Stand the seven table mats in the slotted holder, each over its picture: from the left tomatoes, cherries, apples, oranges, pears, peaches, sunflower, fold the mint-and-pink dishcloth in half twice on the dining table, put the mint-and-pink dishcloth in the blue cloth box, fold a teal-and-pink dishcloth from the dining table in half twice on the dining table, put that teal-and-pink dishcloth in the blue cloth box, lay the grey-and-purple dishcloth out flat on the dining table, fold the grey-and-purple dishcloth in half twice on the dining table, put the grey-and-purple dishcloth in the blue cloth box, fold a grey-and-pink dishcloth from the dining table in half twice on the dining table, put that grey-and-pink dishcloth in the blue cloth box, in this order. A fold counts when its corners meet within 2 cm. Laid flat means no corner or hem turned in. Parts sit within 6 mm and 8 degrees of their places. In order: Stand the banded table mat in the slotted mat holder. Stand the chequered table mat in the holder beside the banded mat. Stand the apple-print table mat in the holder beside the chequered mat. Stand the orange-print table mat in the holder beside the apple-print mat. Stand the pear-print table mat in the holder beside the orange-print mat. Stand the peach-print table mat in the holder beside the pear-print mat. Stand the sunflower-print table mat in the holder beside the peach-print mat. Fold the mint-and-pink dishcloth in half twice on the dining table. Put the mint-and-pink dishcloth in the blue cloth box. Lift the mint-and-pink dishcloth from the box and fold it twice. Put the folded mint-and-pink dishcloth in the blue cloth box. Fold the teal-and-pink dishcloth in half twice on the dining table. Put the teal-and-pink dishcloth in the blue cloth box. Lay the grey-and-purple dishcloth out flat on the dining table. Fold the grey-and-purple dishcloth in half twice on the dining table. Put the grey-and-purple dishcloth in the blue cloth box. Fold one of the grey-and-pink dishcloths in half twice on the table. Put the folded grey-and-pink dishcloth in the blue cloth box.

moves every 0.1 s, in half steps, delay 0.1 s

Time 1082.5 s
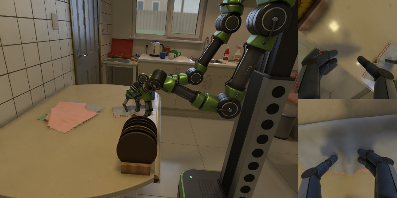C521 R479637545501600501596499527046t500468646i512532647m488532647e581572552 L497610479491599511437486576048t500534646i512468647m488468647e596579447

Rt500505500i500495500m500495500
Rt500505500i500495500m500495500
Rt500506500i500495500m500495500
Rt500506500i500495500m500495500
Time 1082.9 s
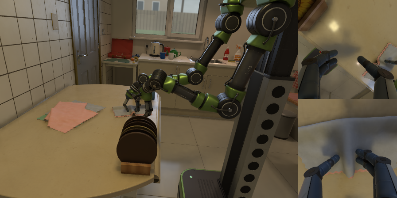C521 R479637545501600501596499527036t500474646i512527647m488526647e581572552 L497610479491599511437486576048t500534646i512468647m488468647e596579447

Rt500506500i500495500m500495500
Rt500506500i500494500m500495500
Rt500506500i500494500m500495500
Rt500506500i500494500m500495500
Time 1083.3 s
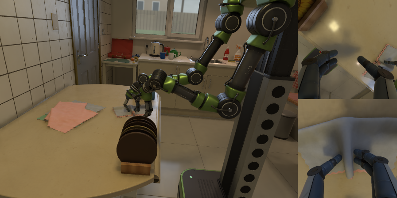C521 R479637545501600501596499527024t500480646i512522647m488521647e581572552 L497610479491599511437486576048t500534646i512468647m488468647e596579447

Rt500506500i500494500m500495500
Rt500506500i500494500m500495500
Rt500506500i500494500m500495500
Rt500506500i500494500m500495500
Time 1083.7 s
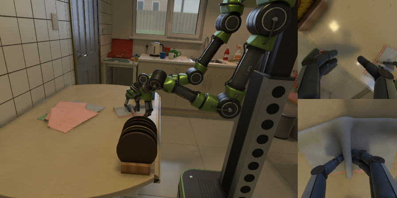C521 R479637545501600501596499527012t500487646i512516647m488516647e581572552 L497610479491599511437486576048t500534646i512468647m488468647e596579447

Rt500506500i500494500m500495500
Rt500506499i500493499m500495500
Rt500507499i500493499m500494500
Rt500502499i500493499m500494499
Rt500502499i500495499m500493499
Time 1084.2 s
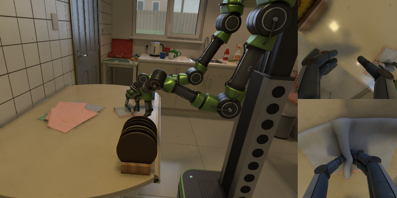C521 R479637545501600501596499527004t500490647i512511648m488511648e581572552 L497610479491599511437486576048t500534646i512468647m488468647e596579447

Ri500498499m500492499
hold
Rt500508496i500492497m500494497
Rt500518491i500485494m500487493
Rt500526485i500478490m500480489
Rt500527484i500478489m500479489
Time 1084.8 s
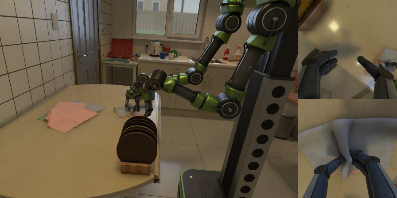C521 R479637545501600501596499527000t500491645i512509647m488509647e581572552 L497610479491599511437486576048t500534646i512468647m488468647e596579447

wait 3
R502496498
R502492498
R502482498500500502500
R502470502
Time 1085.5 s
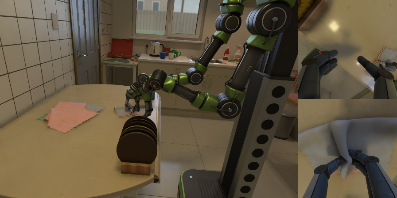C521 R479637545501600501596499527000t500492645i512508646m488509647e582573552 L497610479491599511437486576048t500534646i512468647m488468647e596579447

R499458506
R499450512498502502500
R496442518498506502500
R495436524500508502500
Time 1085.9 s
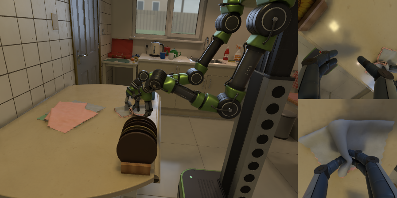C521 R478630546499600500596501526000t500492645i512508646m488509647e582573553 L497610479491599511437486576048t500534646i512468647m488468647e596579447

R494432530500508502500
R492434533500506504500
R491438537499506506500
R491446539499506508500
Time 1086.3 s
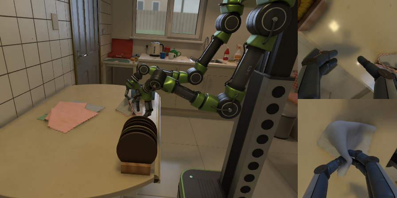C521 R477618552497600500598503522000t500492645i512508646m488508647e582573555 L497610479491599511437486576048t500534646i512468647m488468647e596579447

R491454541499506508500
R489460543499506510500
R487464545499504510500
R488468547499504512500
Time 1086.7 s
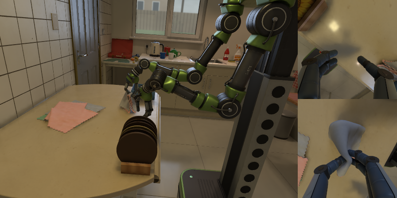C521 R475611558492600499598508519000t500492645i512507646m488508647e581572557 L497610479491599511437486576048t500534646i512468647m488468647e596579447

R488470549499504512500
R490472547496504514500
R493476541496504518500
R498482534497504524500
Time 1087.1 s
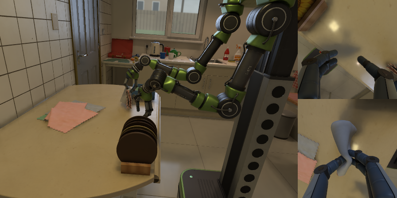C521 R472606566485599498598515516000t500492645i512507646m488508647e582573559 L497610479491599511437486576048t500534646i512468647m488468647e596579447

R506492521497504528500
R511502509496502530500
R514506504494502532500
R512506501496502530500
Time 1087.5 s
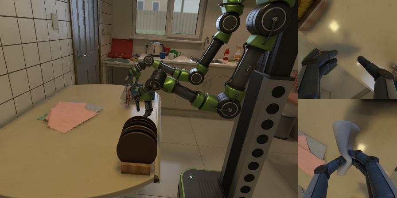C521 R473605570468594496593533514000t500492645i512507646m488508646e591576559 L497610479491599511437486576048t500534646i512468647m488468647e596579447

R510506501497502524500
R508504499498502518500
hold
hold
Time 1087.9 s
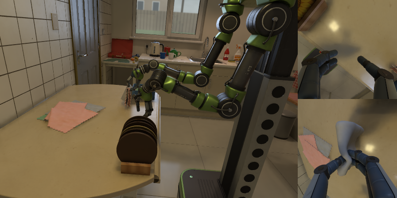C521 R474606570457590495589543512000t500491645i512507646m488508646e597578559 L497610479491599511437486576048t500534646i512468647m488468647e596579447

hold
hold
hold
hold
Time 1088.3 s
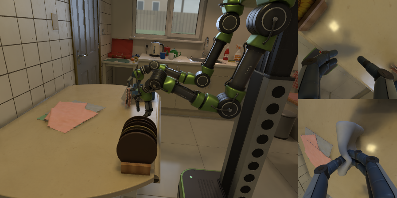C521 R474606570456590494589544512000t500491645i512507646m488508646e598578559 L497610479491599511437486576048t500534646i512468647m488468647e596579447

hold
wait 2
R506502501
R512506501500500502500
R524514503
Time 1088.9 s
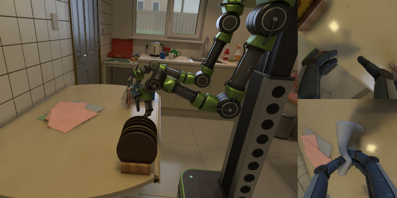C521 R474607570456590494589544512000t500491645i512507646m488508646e598578559 L497610479491599511437486576048t500534646i512468647m488468647e596579447

R532520502500502504500
R538524503
R542528503500504502500
R542528505
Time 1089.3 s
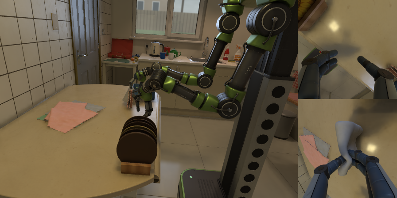C521 R479610571455589495588546511000t500491645i512507646m488508646e605580557 L497610479491599511437486576048t500534646i512468647m488468647e596579447

R540528505
R540526505500502500500
R538526503
R538526503500502500500
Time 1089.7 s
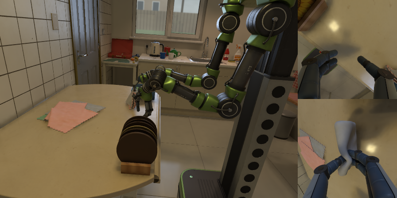C521 R486615571455589495588546510000t500491645i512507646m488508646e611581556 L497610479491599511437486576048t500534646i512468647m488468647e596579447

R534524502
R532522504
R530520502
R530520504
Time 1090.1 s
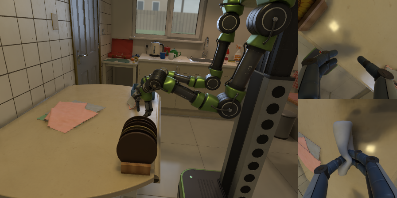C521 R492620572455589496589546510000t500491645i512507646m488508646e617581555 L497610479491599511437486576048t500534646i512468647m488468647e596579447

R528518501
R524516503
R516510500
hold
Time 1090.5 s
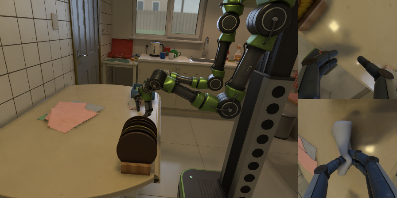C521 R496623572455589496588546509000t500491645i512507646m488508646e620581554 L497610479491599511437486576048t500534646i512468647m488468647e596579447

hold
R502500500
hold
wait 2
R506502499
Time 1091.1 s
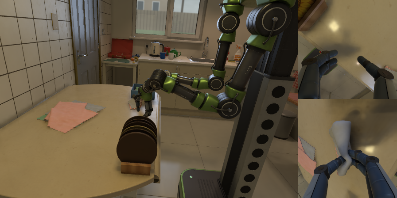C521 R496624572455589496589546510000t500491645i512507646m488508646e621581554 L497610479491599511437486576048t500534646i512468647m488468647e596579447

R508506499
R514514500500502500500
R518520502
R520524502500504502500
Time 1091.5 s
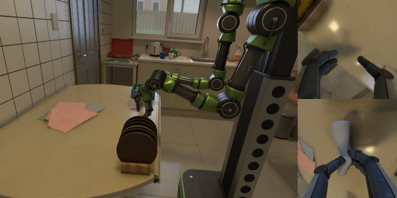C521 R498626572455589496589545509000t500491645i512507646m488508646e622581554 L497610479491599511437486576048t500534646i512468647m488468647e596579447

R522526503500504502500
R520524500
R518520502
R516516500500502502500
